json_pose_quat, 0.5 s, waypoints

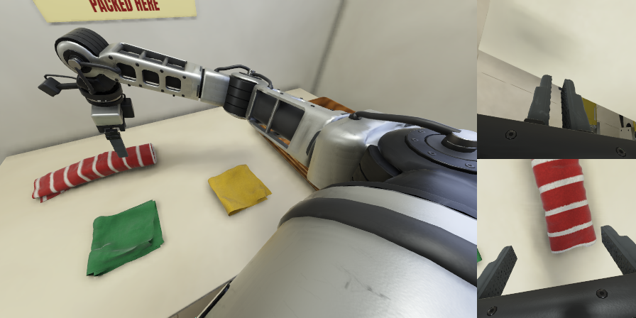R 570 -57 131, 26 13 -96, 92 -33 21, 102. L 328 314 132, -1 0 -100, -3 -100 0, 14. Base. Head -43 46. Camera 99 -55 401, 51 -48 -72, -68 -73 0
{"right": {"position": [0.570, -0.057, 0.131], "rotation": [0.024, 0.803, 0.578, 0.145], "gripper": 0.102}, "left": {"position": [0.328, 0.314, 0.132], "rotation": [0.002, -1.000, 0.016, 0.003], "gripper": 0.014}, "base": [0.000, 0.000, 0.000], "head": [-0.751, 0.798]}

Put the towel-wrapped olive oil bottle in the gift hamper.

{"right": {"position": [0.618, 0.017, 0.117], "rotation": [0.031, 0.802, 0.572, 0.173]}}
